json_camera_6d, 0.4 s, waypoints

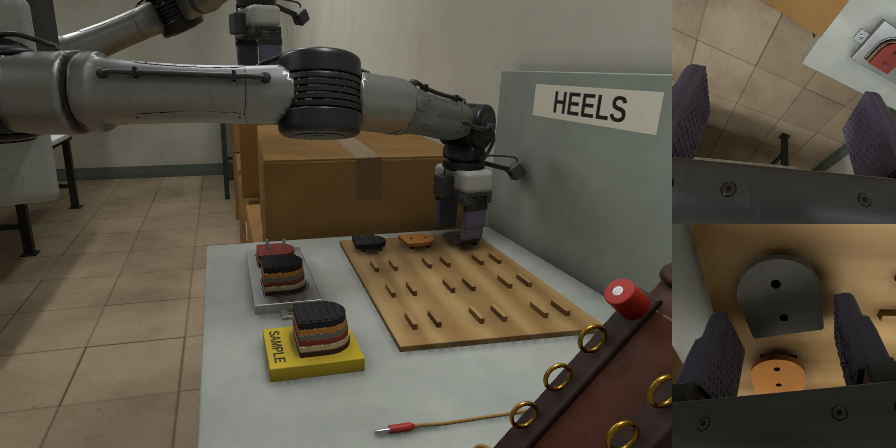R 214 3 903, -1 96 29, 39 27 -88, 63. L -143 -289 957, 0 96 30, 51 26 -82, 94. Base. Camera 1091, 0 -96 -30
{"right": {"position": [0.214, 0.003, 0.903], "rotation": [0.920, -0.108, 0.377, 0.392, 0.272, -0.879], "gripper": 0.063}, "left": {"position": [-0.143, -0.289, 0.957], "rotation": [0.862, -0.147, 0.486, 0.508, 0.257, -0.823], "gripper": 0.094}, "base": [0.000, 0.000, 0.000]}

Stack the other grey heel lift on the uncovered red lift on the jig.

{"right": {"position": [0.218, 0.015, 0.908], "rotation": [0.922, -0.108, 0.372, 0.388, 0.271, -0.881], "gripper": 0.063}, "left": {"position": [-0.143, -0.289, 0.957], "rotation": [0.862, -0.147, 0.486, 0.507, 0.256, -0.823], "gripper": 0.094}, "base": [0.000, 0.000, 0.000]}
